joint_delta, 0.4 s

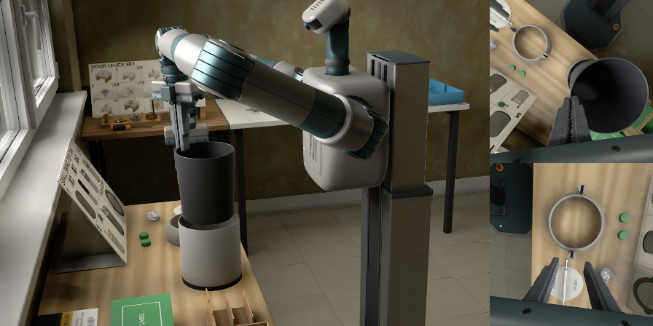R joints 112 47 -114 132 -84 75 -6, 455 -214 155, 0 0 -100, 100 -5 0, 48. L joints 121 27 -94 110 -60 92 -52, 484 84 350, -2 3 -100, -71 70 4, 3. Torso joints 637. Base. Camera 570 1637 804, -15 -94 -31, -99 17 -4

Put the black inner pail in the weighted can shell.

R448491460497422460520500 L446504458554431438530497 T501 B500500500
